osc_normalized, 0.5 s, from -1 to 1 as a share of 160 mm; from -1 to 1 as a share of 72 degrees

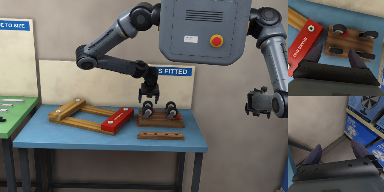R 315 -357 159, 70 -28 -65, -34 -94 4, 94. L 369 245 152, 48 11 -87, 18 -98 -2, 83. Base. Camera -1250 47 761, 93 13 -34, 15 -99 5

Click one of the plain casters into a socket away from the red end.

[0.000, 0.000, 0.000, 0.000, 0.000, 0.000, -1.00, 0.007, -0.042, -0.021, -0.002, -0.005, -0.004, -0.78, 0.000, 0.000, 0.000]
